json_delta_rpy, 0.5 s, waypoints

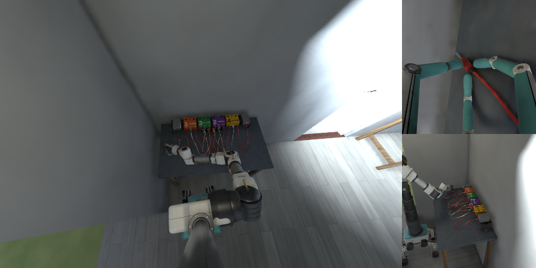R 570 236 14, 50 64 -59, -36 -46 -81, 21, tips 0 -18 200, 15 6 199, -15 6 199. Base. Camera 40 -15 1188, 47 -7 -88, -15 -99 0

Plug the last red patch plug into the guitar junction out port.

{"arm": {"position": {"x": -0.1, "y": 0.2, "z": -2.4}, "rotation": {"roll": 0.3, "pitch": 0.5, "yaw": -0.6}, "grip": 0.06, "thumb": {"thumb_x": 0.0, "thumb_y": 0.7, "thumb_z": -0.2}, "index": {"index_x": -22.5, "index_y": -6.6, "index_z": -7.3}, "middle": {"middle_x": 22.6, "middle_y": -6.3, "middle_z": -7.3}}, "base": {"forward": 0.3, "left": -0.3, "turn_left": 0.0}}
